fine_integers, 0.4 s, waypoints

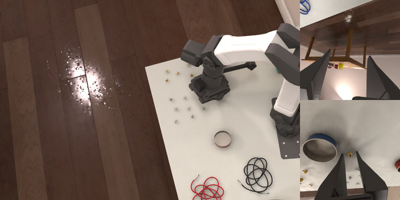R 254 -424 814, 19 15 -97, -48 88 5, 26. L 317 328 931, 59 -30 -75, 46 89 1, 75. Camera 300 287 2205, 11 -45 -88, -99 4 -14
25365,-42379,81381,-7153,28285,1509,2558,31717,32815,93115,5786,23614,-2064,7500

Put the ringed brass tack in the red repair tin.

25403,-42409,81396,-7153,28285,1509,0,31719,32811,93117,5788,23613,-2065,7500
